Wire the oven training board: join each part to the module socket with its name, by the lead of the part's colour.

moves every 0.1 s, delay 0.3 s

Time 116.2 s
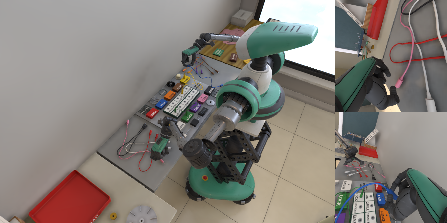C548 R531711523485589457413467462002t519534606i518557608m507545562r490543555l478542551e636692575 L493769401524590463584500555014t517474607i517433607m506456574r490460566l478461559e532689360

R470532465492509491500e465511486
R471531467492511491500
R473528470492512490500
R477529474492512490500
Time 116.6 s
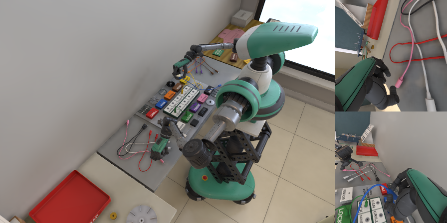C548 R521722510492586450408474471002t519534606i518557608m507545562r490543555l478542551e625697572 L493769401524590463584500555014t517474607i517433607m506456574r490460566l478461559e532689360

R481531479492513490500
R484537484492515491500
R488542489492515492500t500515493
R493544493492515492500
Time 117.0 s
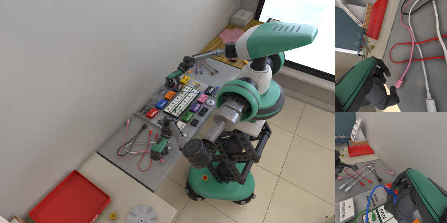C548 R509735496495580440402486489002t519534606i518557608m507545562r490543555l478542551e611703564 L493769401524590463584500555014t517474607i517433607m506456574r490460566l478461559e532689360

R497542497493514493500e502518489
R499534499495511495500
R500526501t500513494i503486490
R501515500499502499500t501514493i504485489
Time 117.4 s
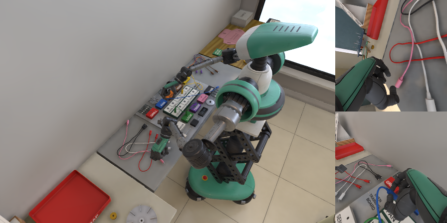C548 R504749491492574433400497508002t518534606i518557608m507545562r490543555l478542551e609709559 L493769401524590463584500555014t517474607i517433607m506456574r490460566l478461559e532689360

R500507500500501500500t500510496i502488492
R500501500t500506498i502492494
hold
Ri497492494
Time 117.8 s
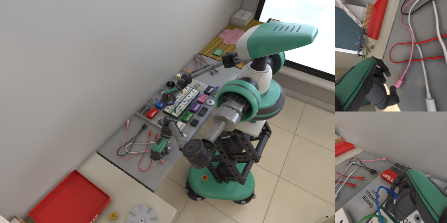C548 R504761491489570430402502518002t518534606i519557608m507545562r490543555l478542551e610714556 L493769401524590463584500555014t517474607i517433607m506456574r490460566l478461559e532689360

Rt502506498
hold
hold
hold
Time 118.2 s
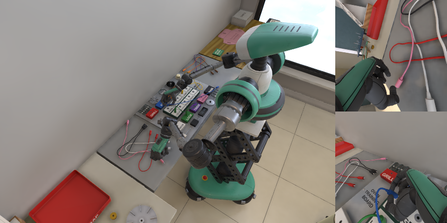C548 R504761491488571430402502518002t517534607i520557608m507545562r490543555l478542551e610714556 L493769401524590463584500555014t517474607i517433607m506456574r490460566l478461559e532689360

hold
hold
hold
hold
hold
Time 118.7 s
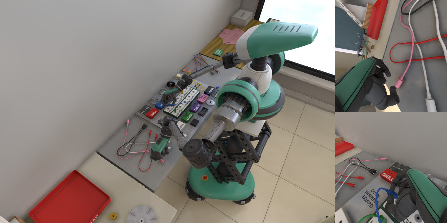C548 R504761491488571430402502518003t517534607i520557608m507545562r490543555l478542551e610714556 L493769401524590463584500555014t517474607i517433607m506456574r490460566l478461559e532689360

hold
R501503500500500497500
R501506500499500494500t502507497i500492495
R501508500498500493500
R501507500499500493500
R501505499
R500501500500500498500
R500500500
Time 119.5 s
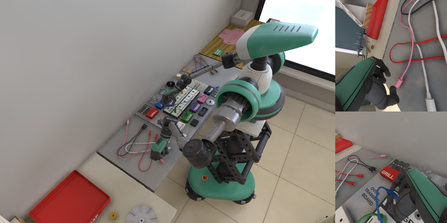C548 R504763491493570429402508518003t518534607i518557608m507545562r490543555l478542551e608714555 L493769401524590463584500555014t517474607i517433607m506456574r490460566l478461559e532689360

hold
hold
R500501500501500508500t501506498i501493496 L501505500504504502500
R500502500501500514500 L501510500506508504500
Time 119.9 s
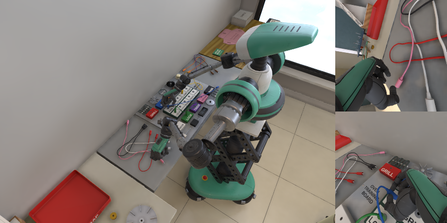C548 R505764491496570429402512518003t518534607i518557608m507545562r490543555l478542551e607713555 L493769401524590463584500555014t517474607i517433607m506456574r490460566l478461559e532689360

R500505500501500512500 L502514500505506503500
R498505500i501494496 L501515501
R497506499t500505498 L500514501
R497504500 L500510501
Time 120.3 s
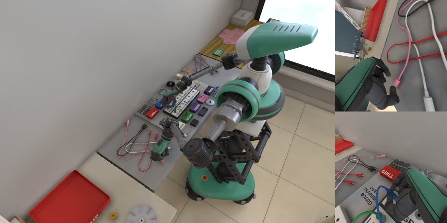C548 R504765491488570430402501518003t519533607i518557608m507545562r490543555l478542551e610715555 L493772401519592466587500549014t517474607i517433607m506456574r490460566l478461559e532686359

R500503501 L500505500
R501502503
R502501505t500506498
R502501508t500507497i501493496
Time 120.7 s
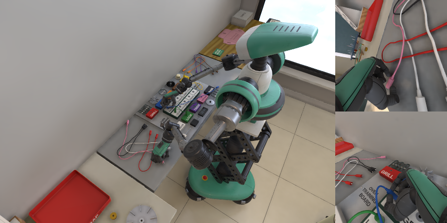C548 R503767491486570430402499518003t519533607i519557607m507545562r490543555l478542551e610716554 L494777401519593467587500549014t517474607i517433607m506456574r490460566l478461559e533690359

R502502509t500508496i502491495
R502502509t500509496
Rt499510496i502490494
R502503504t499511495i502489493
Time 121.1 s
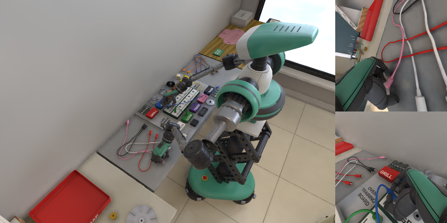C548 R504766492486570430402498518003t519533607i518557607m507545562r490543555l478542551e610716555 L494777401519593467587500549014t517474607i517433607m506456574r490460566l478461559e533690359

hold
hold
hold
hold
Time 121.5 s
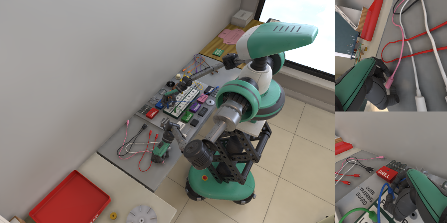C548 R504766494486570430402498518003t520533607i521557607m507545562r490543555l478542551e611716556 L494777401519593467587500549014t517474607i517433607m506456574r490460566l478461559e533690359

R500502501506500499500 L499501500t500498499i500501500
R501502502511500498500e495495501 Lt500495499i500505500
R500503501509500498500 L499501500t500495500
R500504502 Li500505500
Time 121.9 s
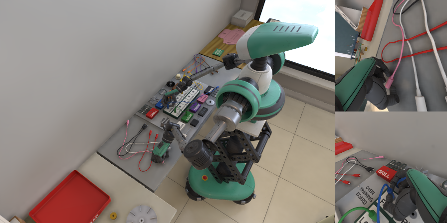C548 R504767494486570430402498518003t520533607i521557607m507545562r490543555l478542551e611716556 L494777401519593467587500549014t517473607i517433607m506456574r490460566l478461559e533690359

R500505501 Li500503500
R500506502 Lt500499500
Lt500502499
Lt501498498i501505498m500500498r500500498l501500499
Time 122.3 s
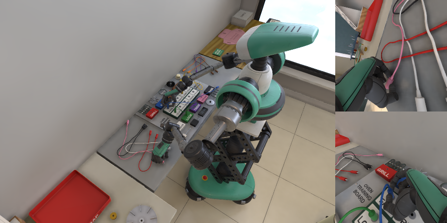C548 R504767494487577437402498518003t520533607i522557607m507545562r490543555l478542551e610714556 L493777401519593467587500549006t517468607i518438608m507456574r490460566l478461559e533690359

Lt500496500i500505500m499500500r499500500l501500500
Li500504501m500500501r500500501
Lt500498499i500502499m500500501r500500501
Lt501494496i501506496m500500497r500500497l500500498
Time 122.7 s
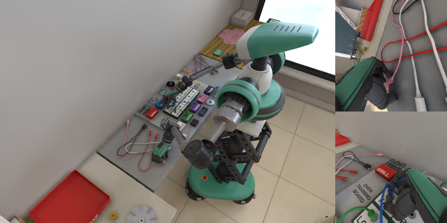C548 R504767494487577437402498518003t520533607i522557607m507545562r490543555l478542551e610714556 L493777401519593467587500549004t518468606i518441607m506456573r490460565l479461559e533690359

Lt502490494i502509494
Lm500500497r500500497l501500497
Lt501489495i502510496m500500497r500500497
L500499500m500500497l501499498
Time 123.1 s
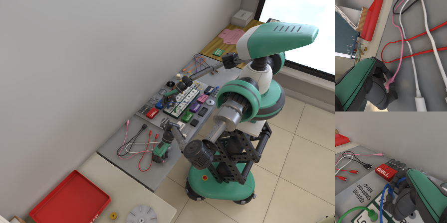C548 R504767494487577437402498518003t520533607i522557607m507545562r490543555l478542551e610714556 L493777401519593467587500549002t517466606i519442607m506456571r490460563l479461557e533690359

L500496500m500500497r500500497l500500498
L499494500i501509495m500500497l500500498
L499495501m500500497r500499497l500500498
hold
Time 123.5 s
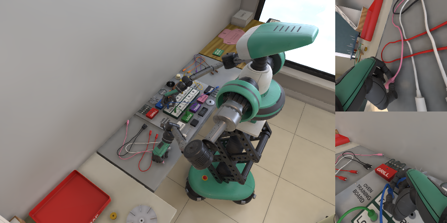C548 R504767494487577437402498518003t520533607i522557607m507545562r490543555l478542551e610714556 L494777401519593467587500549002t517466606i519443608m506456568r490460561l479460555e533690359

Ri499490495 Lt502489494m500499497r500499498l500499498
hold
hold
L500500500r499499499l500499499
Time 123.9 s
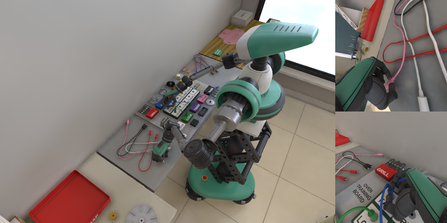C548 R504767494487577437402498518003t520533607i521557607m507545562r490543555l478542551e610714556 L493775401518593467587500549002t517466606i518443608m506456564r490459558l479460552e533688359

hold
hold
Lr500499499
hold
Rt499510495i502492496
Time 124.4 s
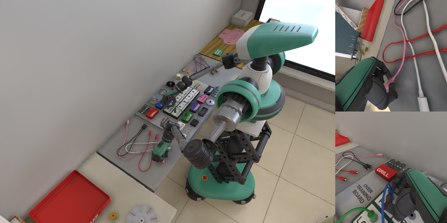C548 R504767494487577437402498518003t520533607i519557607m507545562r490543555l478542551e610714556 L493776401519593467587500549002t518466606i518443608m506455563r490458556l478458551e533688359

Rt500504499i501497499
R502503501501500499500t500499500i499500500
R502502500508500498500i499501500
R502502499515500497500t499498500i499502500
R500499498519500496500t500497500i500503500
R500498498520501496500t500497500
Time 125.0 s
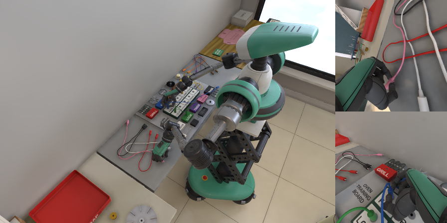C548 R504768495488578438402499518004t521532607i518558607m507545562r490543555l478542551e610714556 L493776401519593467587500549002t518466606i518443608m506455563r490457556l478458551e533688359

R500492497520501496500t500499500i500503500m500499502r500499501l500499501
R500487498519501496500t498501500m500498506r500499502l501498505
R500482498515500497500m500498507r500498506l500499503
R500481499511500498500t498501500m500499507r500499504l501498505
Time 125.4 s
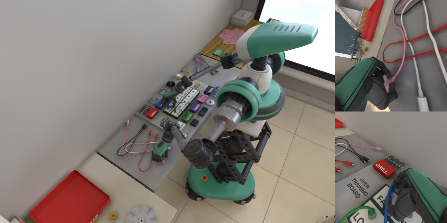C548 R505768495492590457402499518008t521530607i518561607m507545562r490543555l478542551e606713554 L493776401519593467587500549002t518466606i518443607m506455563r490457556l478458551e533688359

R501486500506500499500m500500506r500499507l500500503e491489501
Rr500499505
Rt499500500r500499503l500500502
Rr500500502
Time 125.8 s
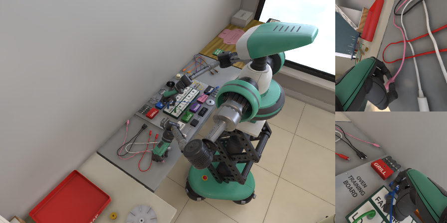C548 R505762495496597478402500518007t519530607i518562607m507543570r490541560l478540555e600709552 L493776401519593467587500549002t518466606i518443607m506455563r490457556l478458551e533688359

Rm499500501r500500501
Rt500501500l501499501
R501499499503500499500t500502499i500499500
R502499498507500498500t500505498i500496499m500500499r500500499l501500499
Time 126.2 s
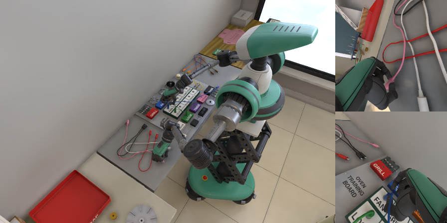C548 R505761495496598480402500518007t517531607i518563607m507543573r490540565l478540558e599708553 L493776401519593467587500549002t518466606i518443607m506455563r490457556l478458551e533688359

R502499497510500498500t500505500i500496501m500501500r501500500l500500501
R501501498511500498500i500496501r500500501l500500501
R500503499508500499500m500500501r500500501
R499505500t500498500i500498499
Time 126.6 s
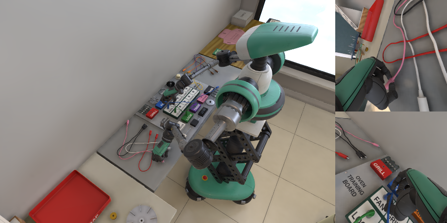C548 R506761495498599485402501518003t517534606i518560607m506543574r490540566l479539559e597707552 L493776401519593467587500549002t518466606i518443607m506455563r490457556l478458551e533688359

R499505501501500500500t501503498i501494497m500500498r500500498l501500498
R498505502t500499499i500499499m500501500r500500499l501500500
R498505502t501503498i501496498m500500499r500500499l500500499
R499507501t500505498i501495498m500500497r500500497l500500497
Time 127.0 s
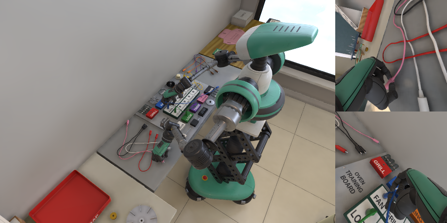C548 R506762495499600494402500518000t517536606i518558608m506543574r490540567l478539560e595706550 L493776401519593467587500549002t518466606i518443607m506455563r490457556l478458551e533688359

R500509500
R501512501m500500497r500500497
R501512501m500500497r500500497l501501498
Rm500500497l501501498
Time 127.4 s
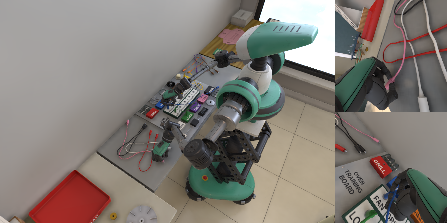C548 R505763495499600494402500518000t518537604i519556607m506544571r490540564l479539557e595707549 L494776401519593467587500549002t518466606i518443607m506455563r490457556l478458551e533688359

R501508501t501504499m500500497r500500497l500501498
hold
Rm500500497r500501497l500500498
hold
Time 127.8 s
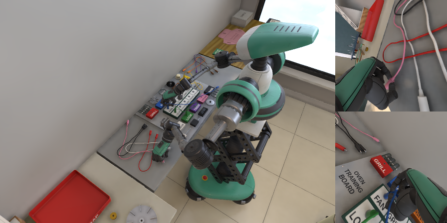C548 R505765495498600495402499518000t517537604i519556606m506544568r490540561l479540555e595708549 L494776401518593467587500549002t518466606i518443607m506455563r490457556l478458551e533688359

R501505500t500502500i500498499m500500499r500501500l500500499
R501502500t500497503i499505501m500500504r500499502l500500503
R501499502t499491503i498512502m500499507r500500505l500499504
R501498505t500489503i498513502m500500505r500499504l500499507
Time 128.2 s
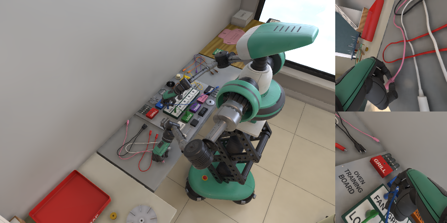C548 R505765495498600495402499518000t518536604i519556606m506544564r491541557l479540552e595708549 L494776401518593467587500549002t518466606i518443607m506455563r490457556l478458551e533688359

R502493508t500489502
R502486510t500495500m500501504r500500502l501499502
R504477514r500500502l501500501
R506469520499500501500m500500503e510484520
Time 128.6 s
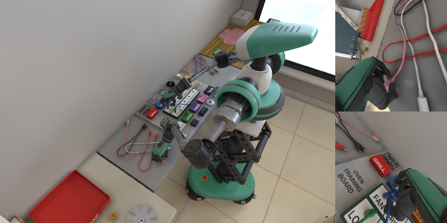C548 R505764497499600495402500518015t517526607i517568608m506543570r491540562l478539559e596707550 L493776401519593467587500549002t518466606i518443607m506455563r490457556l478458551e533688359

R511465527495502505500r499500502e522485528
R517469532491504509500
R524478535487505511500
R529488536486505512500
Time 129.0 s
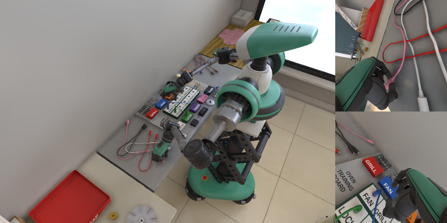C548 R508752504496600492402498519017t517524607i517569608m506543574r490540565l479539560e601702558 L493776401519593467587500549002t518466606i518443607m506455563r490457556l478458551e533688359

R535497537487505512500
R540505537488505511500
R543509537489505510500e571493514
R544510536491504508500e568486510
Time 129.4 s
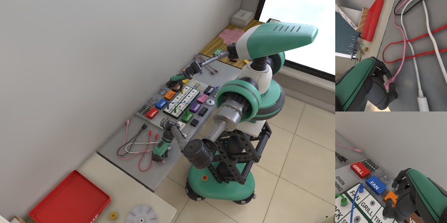C548 R518746518479595476405486528017t517524607i517569608m506543574r490540565l479539560e624703569 L493776401519593467587500549002t518466606i518443607m506455563r490457556l478458551e533688359

R545510535493503507500e563481505
R546510534494503505500
R547509532496502503500
R548508530498501502500
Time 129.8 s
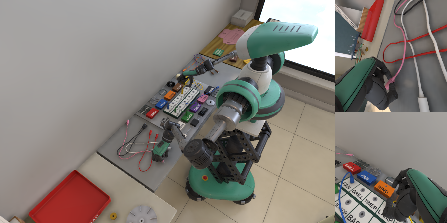C548 R533749530467588467409478535017t517524607i517569608m506543574r490540565l479539560e646700572 L493776401519593467587500549002t518466606i518443607m506455563r490457556l478458551e533688359

R548507527500501500500
R549507524502500498500
R550506521504499497500
R552506519505499495500
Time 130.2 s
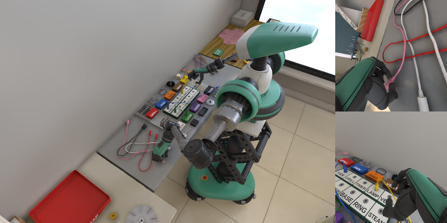C548 R555752543461585464411476539017t517524607i517569608m506543574r490540565l479539560e672687570 L493776401519593467587500549002t518466606i518443607m506455563r490457556l478458551e533688359

R552505516507498493500
R552504514510498492500
R549505511512497490500
R542507506514496488500
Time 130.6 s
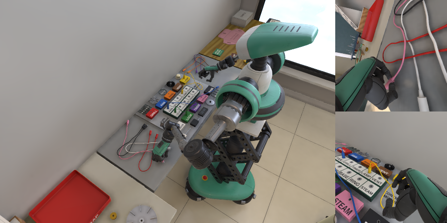C548 R573754550466589469410478537017t517524607i517569608m506543574r490540565l479539560e681675567 L493776401519593467587500549002t518466606i518443607m506455563r490457556l478458551e533688359

R533513502515495487500
R524518499515495487500
R515521498514496488500
R509523497514496488500
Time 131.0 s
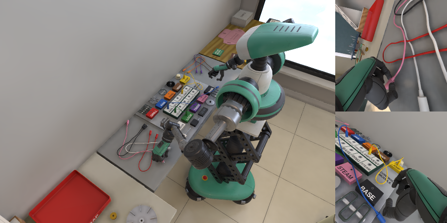C548 R592757554480597484406486530017t517524607i517569608m506543574r490540565l479539560e688660560 L494776401519593467587500549002t518466606i518443607m506455563r490457556l478458551e533688359

R505522497512497490500
R502519497507498494500
R500512499503499497500
hold
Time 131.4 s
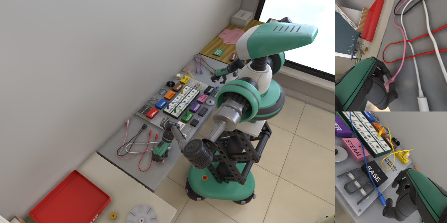C548 R599767554499600504402498522017t517524607i517569608m506543574r490540565l479539560e683661564 L493776401519593467587500549002t518466606i518443607m506455563r490457556l478458551e533688359

R500501500
hold
hold
R501502501500506501500t500501500i500499500
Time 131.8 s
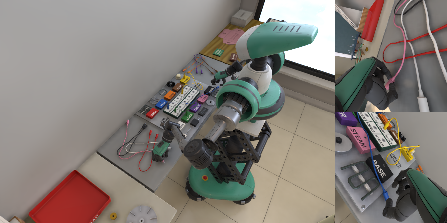C548 R599770554502600507402501521017t517524607i517569608m506543574r490540565l479539560e682665565 L493776401519593467587500549002t518466606i518443607m506455563r490457556l478458551e533688359

R501505501500512501500t500503499i500497499m500500499l500500499 Lt501488493i502508496r500499500
R501506501500516500500t500502500i500499500m500500501
R501507501500515500500t500503499i500497499m500500499
R501511501500510500500t500500501i500501500m500500501
R501515500t500499500i500501500
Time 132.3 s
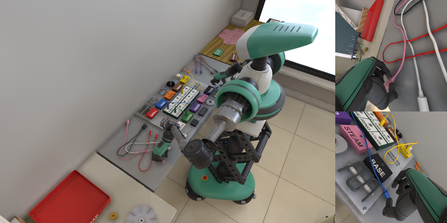C548 R599772554502600506406500534014t517526606i517567608m506543574r490540565l479539559e682668566 L493776401519593467587500549002t518466606i519443608m506455563r490457556l478458551e533688359

R501513500t500499500i500501500
R500508500
hold
hold
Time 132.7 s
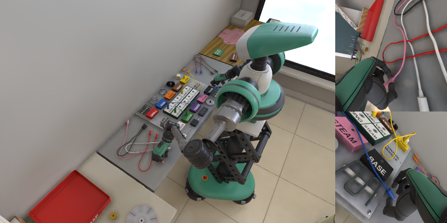C548 R600776554503600506409500542014t517526606i517568608m506543575r490540565l479539559e682673566 L493776401519593467587500549002t517465606i520442608m506455563r490457556l478458551e533688359

hold
Rt500505500i500495500
hold
Ri501495500
Ri500497500
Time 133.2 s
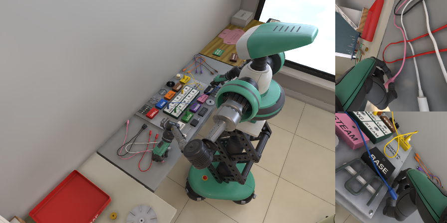C548 R600777554503600506409500542014t517526606i517568607m506543575r490540565l479539559e681675566 L493776401519593467587500549002t517465606i520442608m506455563r490457556l478458551e533688359

hold
Rt500502500
Rt501500499i501497499m500500499
Rt501500500i500499500
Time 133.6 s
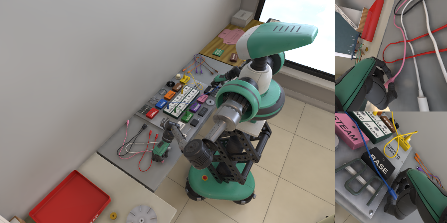C548 R600777554503600506409500542006t517531606i518562608m506543575r490540565l479539559e681675566 L493776401519593467587500549001t517465606i520442608m506455563r490457556l478458551e533688359

Rt500503500i500495500 Lt503490494i500509495
hold
Rt500501500i500499500
R501500500t501503498i501497498m500500499
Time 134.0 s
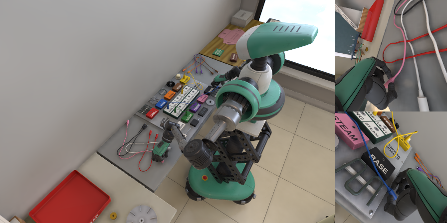C548 R600777554503600506409500542005t518532606i518560607m506543574r490540565l479539559e681675566 L493776401519593467587500549001t517465606i520442608m506455563r490457556l478458551e533688359

Rt501508496i502493495m500500497r500500497l501500497
Rt501510495i502490494m500500497
Ri501491495m500500497r500500497
Rt501510495i501491496m500500497r500500497l501500498
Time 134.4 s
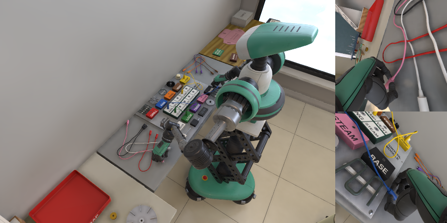C548 R600777554503600506409500542002t518534606i519559608m506543573r490540565l479539559e681674566 L493776401519593467587500549002t518466606i518442607m506455563r490457556l478458551e533688359

R500498500m500500497l501500498
R500494500m500500497r500500497l500500498
R500493500t501510495m500500497r500501497l500500498
hold
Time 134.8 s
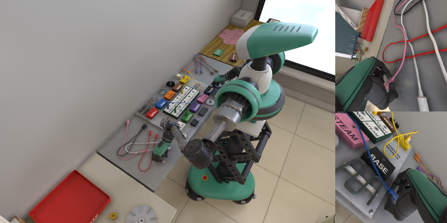C548 R600777554503600506409500542001t518534606i518558607m506543569r490539561l479539555e681674566 L493776401519593467587500549002t519466606i518442607m506455563r490457556l478458551e533688359

Rm500500497r500501498l500501498
hold
hold
Rm500501499r500501499l500501499
